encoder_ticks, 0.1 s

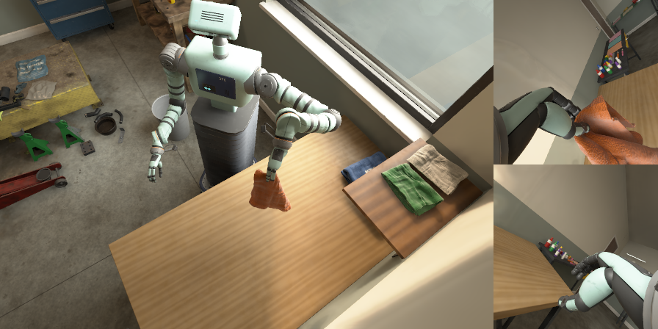R joints -1 8 -10 110 18 -37 21, 487 -163 173, 56 26 -78, 81 0 59, 42, tips 13 12 105, 18 67 105, 4 67 105. L joints 39 82 -2 117 98 -100 71, 463 371 512, 26 2 -97, -96 -7 -26, 5, tips 15 -26 105, 18 -51 108, 4 -37 97. Torso joints 378. Base. Camera 883 407 1342, -46 -14 -88, -33 94 3
2034,2134,1938,3301,2255,1622,2287,42,13,12,105,18,67,105,4,67,105,2493,2986,2022,3376,3159,915,2858,5,15,-26,105,18,-51,108,4,-37,97,378,0,0,2048

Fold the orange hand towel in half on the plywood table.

2034,2134,1938,3301,2255,1623,2287,43,13,12,105,17,67,105,4,67,105,2510,2973,2010,3367,3161,917,2840,2,13,-29,105,18,-53,108,4,-36,97,378,5,-6,2065
